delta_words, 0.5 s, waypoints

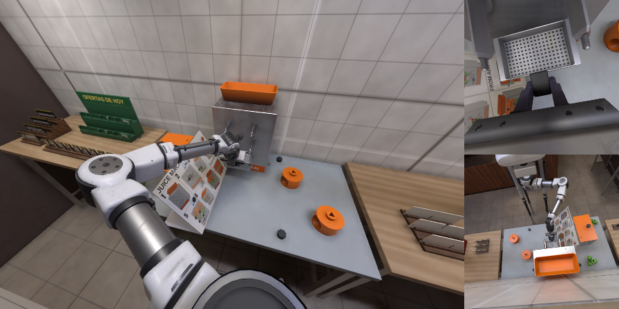R 14 541 561, 12 89 43, 97 -1 -25, 32. Base. Camera 718, 0 65 76, 100 0 0

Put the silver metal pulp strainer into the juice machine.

R right 2 up 1 away 2 tipaway 1 close 9 B500500500
